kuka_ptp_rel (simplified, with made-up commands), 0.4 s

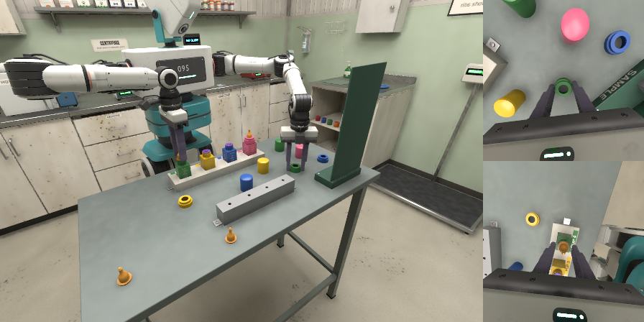R joints 103 44 -99 132 -84 84 1, 318 -148 122, 0 0 -100, -100 8 0, 42. L joints 90 33 -108 75 -85 73 -4, 549 222 15, 0 0 -100, 72 70 0, 45. Torso joints 379. Base. Camera 1004 -437 485, -67 56 -49, 65 76 -3

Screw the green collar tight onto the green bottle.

R: PTP_REL {A1 4.31, A2 1.18, A3 4.57, A4 -1.71, A5 7.39, A6 4.32, A7 -2.56}
L: PTP_REL {A1 1.81, A2 0.71, A3 4.08, A4 5.24, A5 -0.93, A6 5.02, A7 12.14}
L: GRIP(35.3)
SET_torso({t1 1.9})
